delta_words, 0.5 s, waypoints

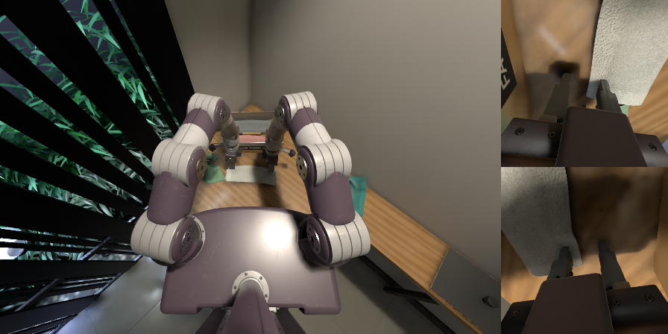R 105 840 431, 3 99 -13, 7 13 99, 39. L -91 836 446, -4 99 -13, -7 -14 -99, 38. Base. Head 0 63. Camera 1658, 0 89 45, 100 0 0

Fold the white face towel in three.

R down 1 near 1 tipaway 0 close 20 L left 1 down 5 near 2 tipaway 0 close 19 B500500500
